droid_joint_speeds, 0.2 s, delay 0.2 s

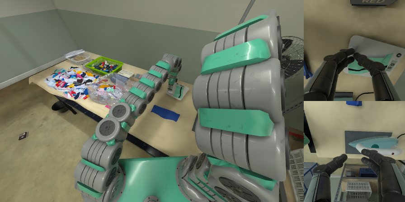R joints 40 -1 -19 30 42 23 -35, 369 -402 242, 0 0 -100, 90 -44 0, 33, tips 0 -26 146, 12 25 147, -12 25 147. L joints -21 27 -7 1 2 31 -172, 729 -210 82, 4 -2 -100, 88 -47 4, 0, tips 0 6 146, 12 -7 147, -12 -6 147. Camera 27 -3 747, 64 -2 -77, -4 -100 0

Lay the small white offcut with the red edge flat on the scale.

[0.00, 0.00, 0.00, 0.00, 0.00, 0.00, 0.00, 0.74, 0.000, 0.000, 0.000, 0.000, 0.000, 0.000, 0.000, 0.000, 0.000, 0.04, 0.01, -0.02, 0.03, 0.00, -0.11, -0.04, 1.00, 0.000, 0.000, 0.000, 0.000, 0.000, 0.000, 0.000, 0.000, 0.000]
